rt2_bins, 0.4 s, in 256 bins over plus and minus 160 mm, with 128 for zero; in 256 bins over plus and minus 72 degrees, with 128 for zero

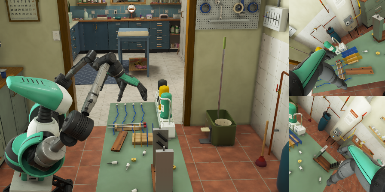R 483 -115 453, 0 0 -100, 100 0 0, 96, tips 15 -12 123, 21 106 124, 4 106 125, -13 107 122, -28 104 102. L 431 281 368, 0 0 -100, -100 0 0, 96, tips 15 12 123, 21 -106 124, 4 -106 125, -13 -107 122, -28 -104 102. Base. Camera 247 -1415 984, 21 91 -37, 97 -23 -1

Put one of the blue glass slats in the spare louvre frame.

0 128 128 128 128 128 128 0 128 128 128 128 128 128 128 128 128 128 128 128 128 128 128 128 128 128 128 128 128 0 128 128 128 128 128 128 128 128 128 128 128 128 128 128 128 125 98 128
